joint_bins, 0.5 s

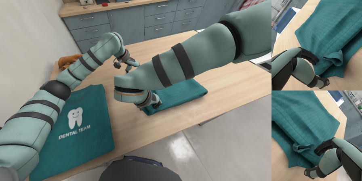R joints 134 26 -102 111 -110 104 -46, 417 7 34, -7 14 -99, 46 -87 -15, 48, tips 13 9 104, 18 70 105, 3 70 105. L joints 77 44 -37 88 106 -100 19, 606 108 34, -7 13 -99, -47 87 15, 49, tips 13 -9 104, 18 -70 105, 4 -70 105. Torso joints 116. Base. Head 9 36. Camera 238 15 405, 57 13 -81, 16 -99 -5

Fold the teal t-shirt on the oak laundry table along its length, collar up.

119 133 145 128 136 118 132 154 128 128 128 128 128 128 128 128 128 139 138 115 129 149 104 143 153 128 128 128 128 128 128 127 128 129 128 128 128 128 128 128
